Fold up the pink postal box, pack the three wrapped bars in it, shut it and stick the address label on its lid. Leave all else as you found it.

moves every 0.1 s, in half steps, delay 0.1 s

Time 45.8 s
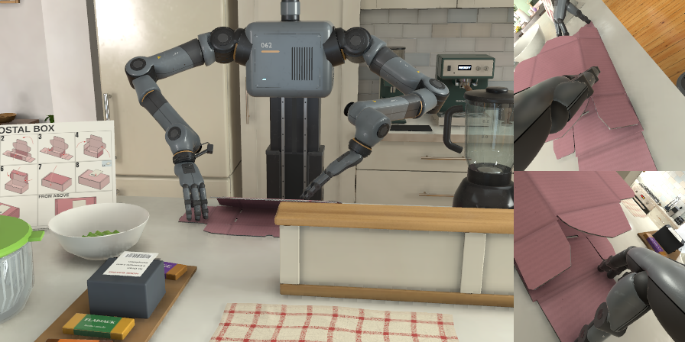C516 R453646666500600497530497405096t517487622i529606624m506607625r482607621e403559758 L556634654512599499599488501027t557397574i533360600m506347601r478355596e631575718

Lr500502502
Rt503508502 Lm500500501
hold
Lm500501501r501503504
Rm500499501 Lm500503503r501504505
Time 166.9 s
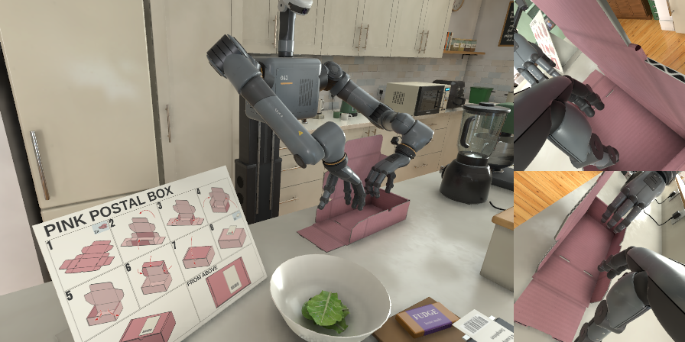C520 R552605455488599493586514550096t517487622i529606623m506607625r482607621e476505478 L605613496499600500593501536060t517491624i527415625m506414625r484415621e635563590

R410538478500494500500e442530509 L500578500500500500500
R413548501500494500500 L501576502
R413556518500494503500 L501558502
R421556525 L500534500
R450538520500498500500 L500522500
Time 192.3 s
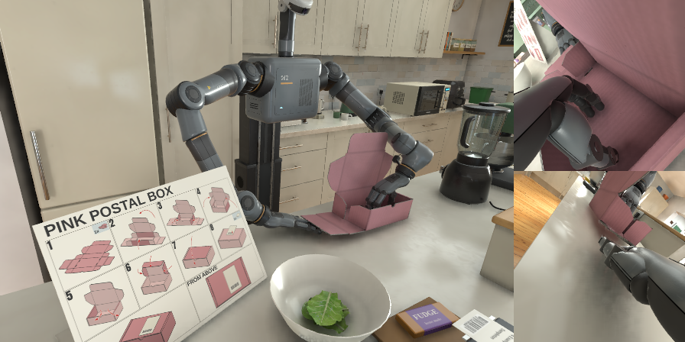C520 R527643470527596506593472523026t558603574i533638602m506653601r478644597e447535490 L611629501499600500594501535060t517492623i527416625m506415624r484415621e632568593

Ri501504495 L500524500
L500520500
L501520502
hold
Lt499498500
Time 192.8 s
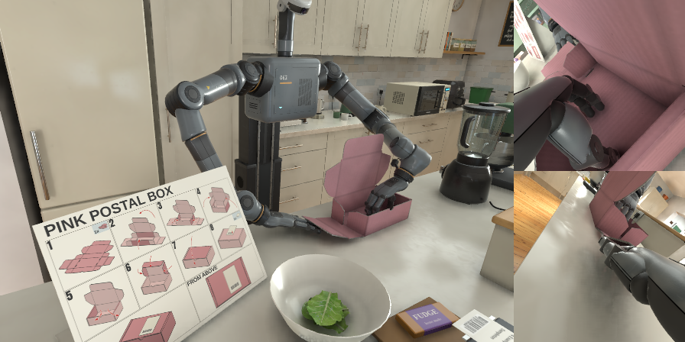C520 R527642470527596506593472523026t558603574i533639601m506653602r478644597e448535490 L611630501500600499594500535061t517493623i527416624m506416624r484415621e631568592

Lm500499501
R502496499501502504500 Lt499497501i500499501
R502484503499512516500
R502474506498520524500 Li500498501
R502470509499522528500 Lt499496500i500498500m500498500
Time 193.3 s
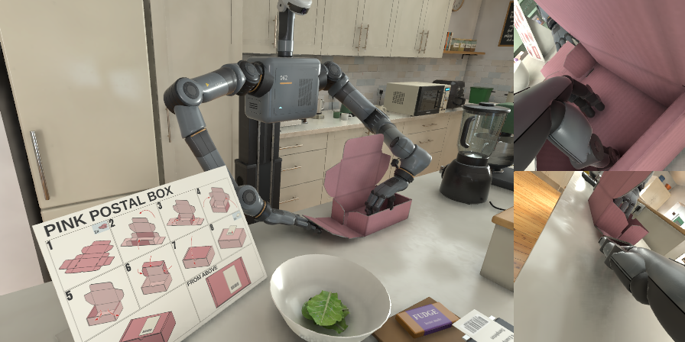C520 R526639471518598504597482515026t558603574i533639601m506653602r478644597e446530490 L611630501500600499594500535060t517493624i527416625m506416625r484415621e631568592

R504472509499522528500 Lt499499500
R508472511497522530500 Lt499497500i500501500m500501500
R509474508499518526500m500501499 Lt500492500i500504500m500502500
R510482500500506513500i500504495 Lt500491500i500505500m500503500
R512496493502490499500 Li500504500
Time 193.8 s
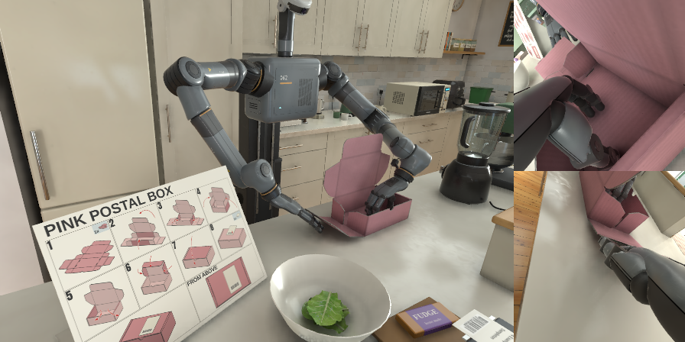C520 R527632473496600501600504499027t558603574i533639601m506653601r478644597e449517487 L611630501500600499594500535060t517493624i527416625m506416625r484415621e631568592

R512510489504478489500i501504494m500499501 Lt500493500i500503500m500501500
R512516486504472482500i501504494 Lt500495500i500502500
R513518485504470479500 Lt500496500m500499500
R516518485506470478500i500501498 Lt500497500i500501500
R519516485504472479500i500500499m500501499
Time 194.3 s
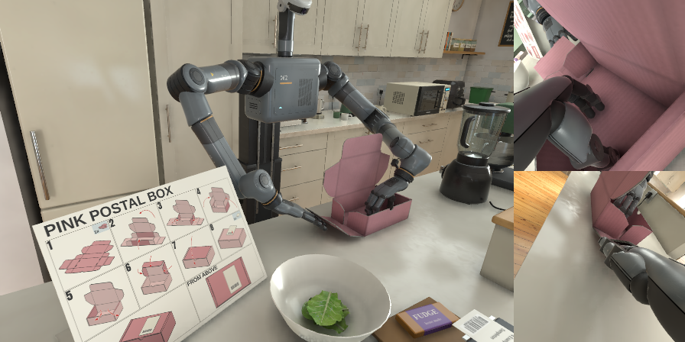C520 R530636471512599506596487524027t558603574i533641599m506652602r478644597e452525486 L611630501500600499594500535060t517493624i527416625m506417624r484415621e631568592

R525516486504472479500 Lt500497500
R532512489504470482500i500500499 Lt499498500m500498500
R540502490503472485500i500500499m500502498 Li500499500
R547484499501478492500i500504495m500502497
R553470510500488497500
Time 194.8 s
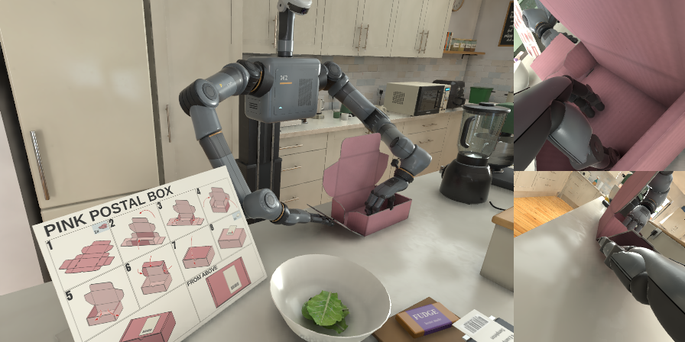C520 R539636469524596513584472546025t558603574i533638603m506651604r478644597e461533482 L611630501500600500594500535061t517493623i527416625m506416624r484415621e631568592

R555466523m500503496e517478489
R546470520501496502500
R522472496500488503500m500503497
R503470475500482500500m500503497
R502462473500480500500m500503497
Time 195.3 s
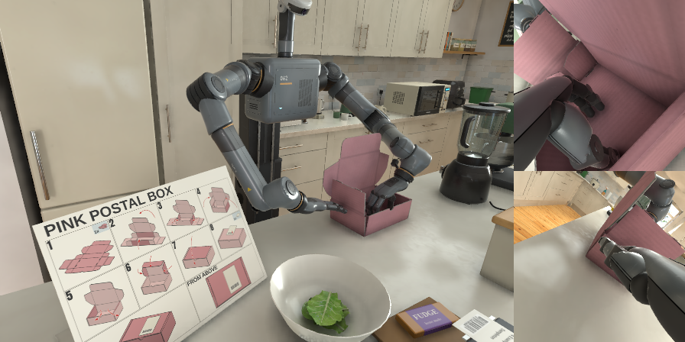C520 R547627470523596515579472554027t558603574i533640600m506653601r478644597e466528479 L611630501500600500594500535061t517493623i527416625m506416624r484415621e632568592

R508460481500484500500
R509476488501490502500
Rm500502498
Rm500500499
hold
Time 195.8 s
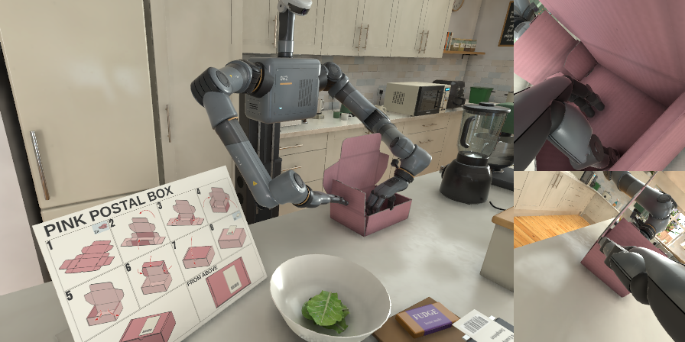C520 R548622468521596518575473561028t558603574i533640600m506655599r478644597e469525478 L611630501500600500594500535061t517493623i527416625m506416624r484415621e632568592

Rm500498502
Rm500497502
R504504495m500503496
hold
R505502496m500506492
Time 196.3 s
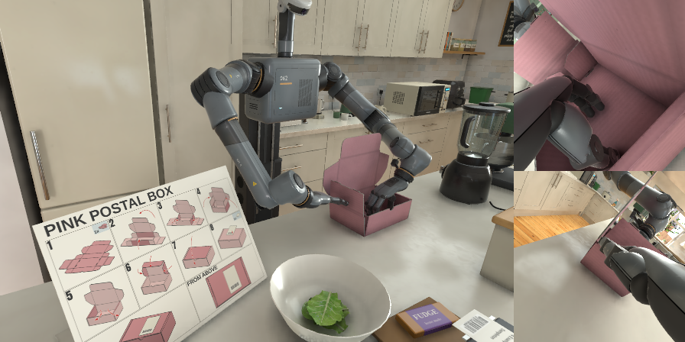C520 R548622468521596517575472561025t558603574i533640600m506650605r478644597e469525478 L611630501500600500594500535061t517493623i527416625m506416624r484415621e632568592

Rm500505492
Rm500504493
R503502498m500501498
Rt506497502i500500499
Rt521476515i499491509m500496504r500497503
Rt519446534i497478518m500483513r501487512
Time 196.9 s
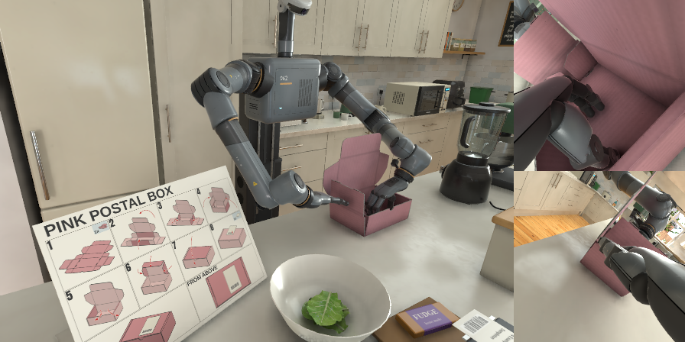C520 R548622468521596517575472561028t565599577i533637603m506649607r478643598e469525478 L611630501500600500594500535061t517493623i527416625m506416624r484415621e632568592

Rt493419546i497475518m500466517r502480516
Rt448407537i497476514m500464514r503476517
Rt442430519i498485508m500477507r502476513
Rt461463504m500488502r502482508
Rt486483496m500495500r501485505
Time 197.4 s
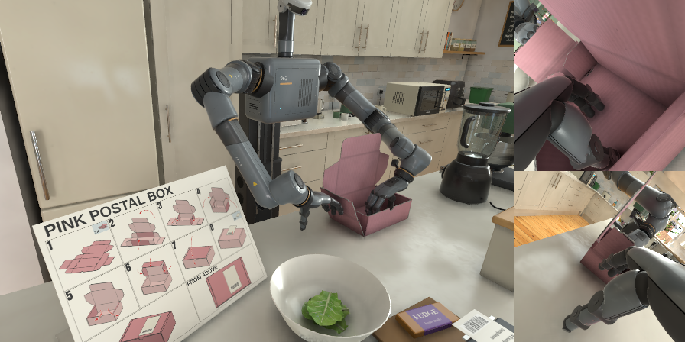C520 R548622468521596517575472561096t525494624i529607623m506610625r482611620e469525478 L611630501500600500594500535061t517493623i527416625m506416624r484415621e632568592

Rt492493497r501494502
R500492503m500499499r500499500
R493478510t494499500r500502499 L502518503
R492478509 L502516503
Rr500501500
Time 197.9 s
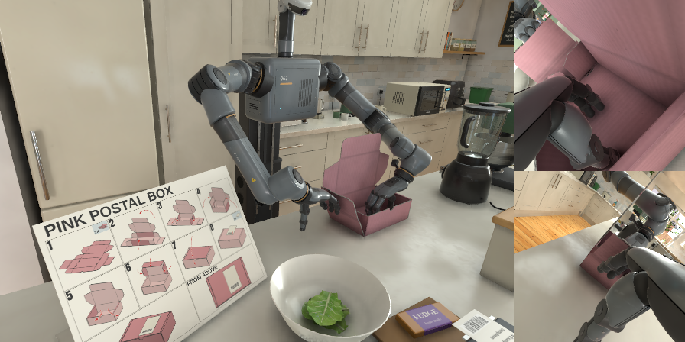C520 R547618469521596517575473561096t517487622i529605624m506606624r482606621e466522479 L611630501500600500594500535061t517493623i527416625m506415624r484415621e632568592

hold
hold
R517492502502500496500t500507502i500496501m500495500r500496500
R532480506505500494500t500508502i500495501m500494500r500495500
R536476511506500495500m500494500
